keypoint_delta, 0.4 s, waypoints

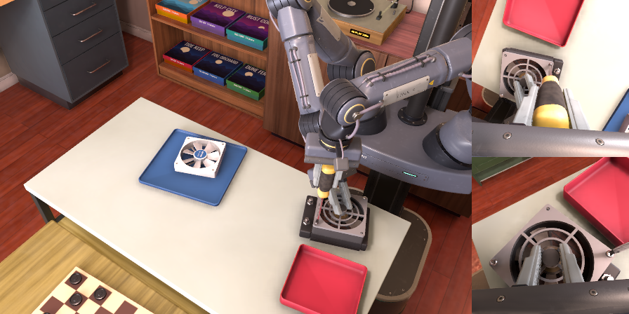R 270 880 682, 32 77 -55, -87 0 -50, 24. L 200 735 644, 0 100 0, -99 0 14, 31. Base. Camera 963, 0 72 70, 100 0 0

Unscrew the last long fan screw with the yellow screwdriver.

R500500500488500493512500507 L501500500532500524469500476 B500500500
